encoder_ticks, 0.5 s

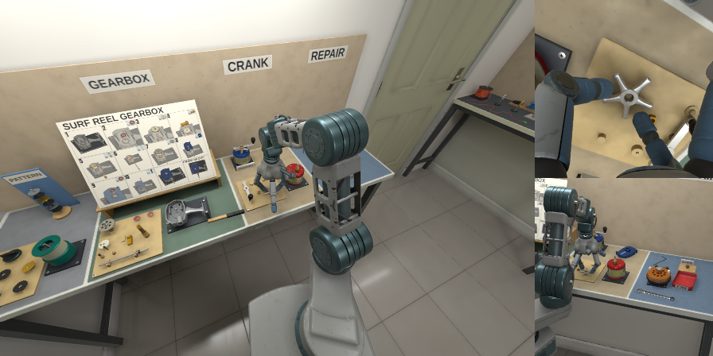R joints 17 -38 17 110 0 53 -68, 556 78 39, 0 0 -100, 3 100 0, 38, tips 0 -29 157, 124 0 138, 0 28 157, -124 0 138. Torso joints 545. Camera 20 154 668, 68 -8 -72, -11 -99 0
2244,1615,2244,3303,2049,2646,1279,38,0,-29,157,124,0,138,0,28,157,-124,0,138,545

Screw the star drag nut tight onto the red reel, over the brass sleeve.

2245,1615,2258,3311,2049,2625,1280,29,0,-24,157,123,0,138,0,23,157,-124,0,138,545
